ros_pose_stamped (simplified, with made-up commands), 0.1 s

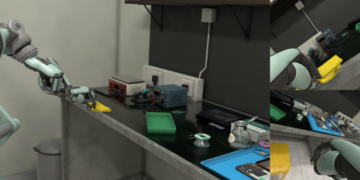R 488 -187 192, 1 0 -100, 100 9 1, 0, tips 33 78 94, 29 109 121, 5 40 64, -10 38 59. L 430 351 15, 34 35 -87, -61 -62 -49, 0, tips 15 -45 125, 24 -59 126, 7 -61 126, -10 -43 56. Camera 911 -1066 460, -18 95 -23, 98 20 4
right_pose: {position: {x: 0.4884, y: -0.1869, z: 0.1924}, orientation: {x: 0.673, y: 0.740, z: 0.003, w: 0.004}}
right_gripper: {position: 0.0000}
right_thumb: {thumb_x: 0.0329, thumb_y: 0.0780, thumb_z: 0.0945}
right_index: {index_x: 0.0287, index_y: 0.1095, index_z: 0.1214}
right_middle: {middle_x: 0.0054, middle_y: 0.0401, middle_z: 0.0639}
right_ring: {ring_x: -0.0100, ring_y: 0.0375, ring_z: 0.0586}
left_pose: {position: {x: 0.4295, y: 0.3509, z: 0.0148}, orientation: {x: -0.895, y: 0.366, z: -0.096, w: 0.236}}
left_gripper: {position: 0.0000}
left_thumb: {thumb_x: 0.0146, thumb_y: -0.0454, thumb_z: 0.1246}
left_index: {index_x: 0.0242, index_y: -0.0594, index_z: 0.1262}
left_middle: {middle_x: 0.0066, middle_y: -0.0614, middle_z: 0.1255}
left_ring: {ring_x: -0.0101, ring_y: -0.0429, ring_z: 0.0558}

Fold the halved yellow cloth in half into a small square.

right_pose: {position: {x: 0.4884, y: -0.1869, z: 0.1923}, orientation: {x: 0.673, y: 0.740, z: 0.003, w: 0.004}}
right_thumb: {thumb_x: 0.0329, thumb_y: 0.0779, thumb_z: 0.0944}
right_index: {index_x: 0.0289, index_y: 0.1092, index_z: 0.1217}
right_middle: {middle_x: 0.0053, middle_y: 0.0399, middle_z: 0.0644}
right_ring: {ring_x: -0.0100, ring_y: 0.0377, ring_z: 0.0588}
left_pose: {position: {x: 0.4300, y: 0.3521, z: 0.0181}, orientation: {x: -0.895, y: 0.366, z: -0.096, w: 0.236}}
left_thumb: {thumb_x: 0.0167, thumb_y: -0.0585, thumb_z: 0.1199}
left_index: {index_x: 0.0224, index_y: -0.0505, index_z: 0.1233}
left_middle: {middle_x: 0.0061, middle_y: -0.0552, middle_z: 0.1233}
left_ring: {ring_x: -0.0100, ring_y: -0.0421, ring_z: 0.0564}
